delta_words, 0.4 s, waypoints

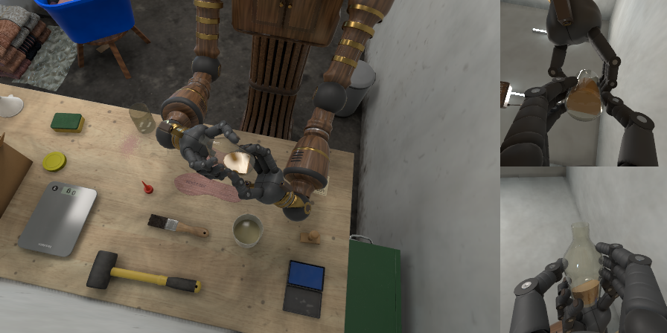R -28 534 274, 65 -56 -51, -44 27 -86, 48, tips 0 -34 144, 23 27 146, 0 32 146, -23 32 146. L 4 574 271, -66 -72 21, -31 0 -95, 50, tips 0 35 144, 23 -17 146, 0 -32 147, -23 -26 147. Camera 936, 4 91 42, 100 -4 0

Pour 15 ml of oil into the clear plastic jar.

R left 1 down 1 tipaway 0 close 15t500519495i500490497m500488498r500487497 L up 1 tipaway 0 close 1t500501500i500499500m500499500r500499500
